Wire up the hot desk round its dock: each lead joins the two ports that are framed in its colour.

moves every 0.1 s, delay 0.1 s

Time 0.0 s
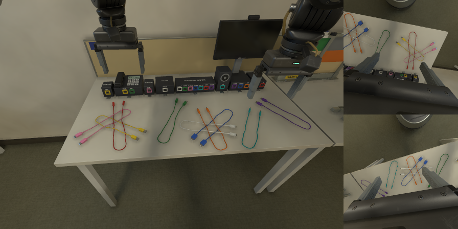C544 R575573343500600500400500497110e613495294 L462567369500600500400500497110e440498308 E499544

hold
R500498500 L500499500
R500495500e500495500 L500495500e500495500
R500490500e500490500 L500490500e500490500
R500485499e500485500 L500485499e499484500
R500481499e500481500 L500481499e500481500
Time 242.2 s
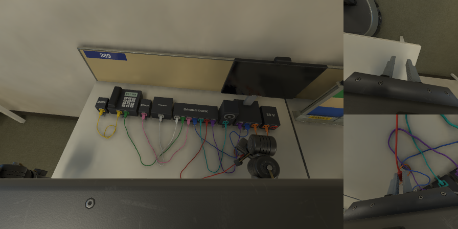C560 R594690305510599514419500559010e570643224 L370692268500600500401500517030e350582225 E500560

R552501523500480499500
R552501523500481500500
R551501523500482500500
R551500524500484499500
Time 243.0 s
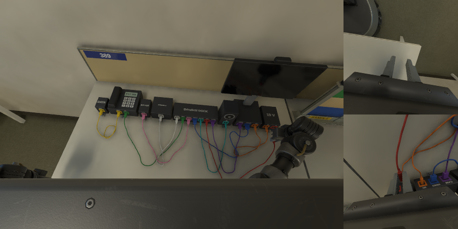C560 R635691325502599516401500514010e581640262 L370692268500600500401500517030e349582225 E500560

R520519527
R510520521
R505517514
R501510508
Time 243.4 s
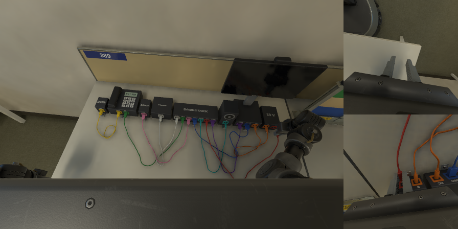C560 R643699334502599516400500510010e590636269 L370692268500600500401500517030e349582225 E500560

hold
hold
hold
hold
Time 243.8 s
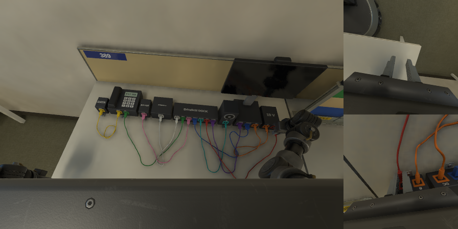C560 R643700336502599517401500510010e591636270 L370692268500600500401500517030e350582225 E500560

hold
R500500503
R501500506500499500500
R501500507
R501500506
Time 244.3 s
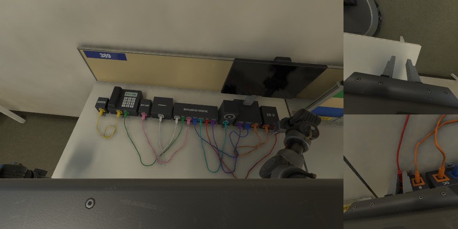C560 R644701337502599517400500509010e592635271 L370692268500600500401500517030e350582225 E500560

R501499507
R501499508
R502499511500500500500
R502500514
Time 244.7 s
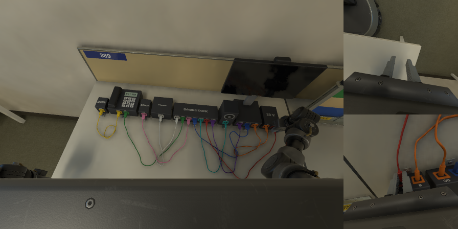C560 R644701340501599516400500509010e594634274 L370692268500600501401500517030e350582226 E500560

R503500516
R502500517 L501500501
R502500515
R502500514
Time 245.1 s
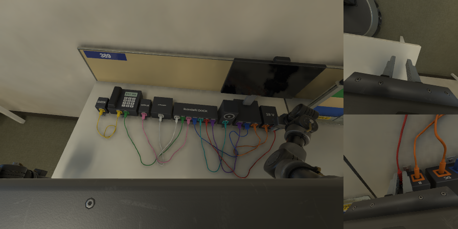C560 R644701343501599514400500510011e595632277 L371692268500600501401500517030e350582226 E500560

R501500509 L500500502
R501500504
R500500501
R500500499 L500500502
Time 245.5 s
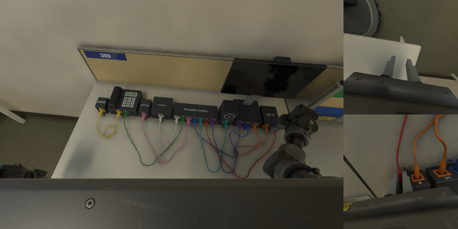C560 R644701341502599515400500510010e594633274 L370692267500600500401500517030e349581225 E500560

R500500498
L500500501
hold
R500499498 L501500501
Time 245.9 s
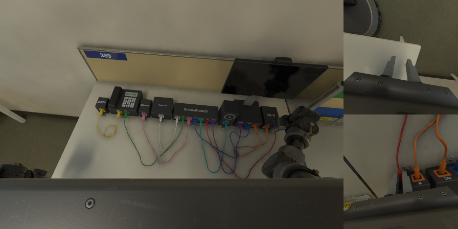C560 R644701340502599516400500510010e593634273 L370692268500600500401500517030e349582225 E500560

hold
hold
R500499498500500500510
R500499497500500500509
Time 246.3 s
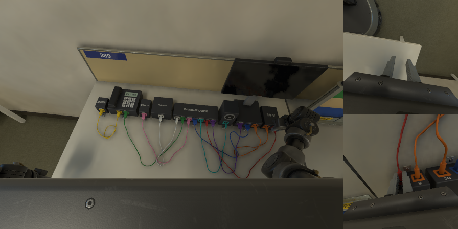C560 R644701340502599517400500509010e593634273 L370692268500600500401500517030e350582225 E500560

R500499498 L499500498
R499500500
R500499500500500500526
R500489497
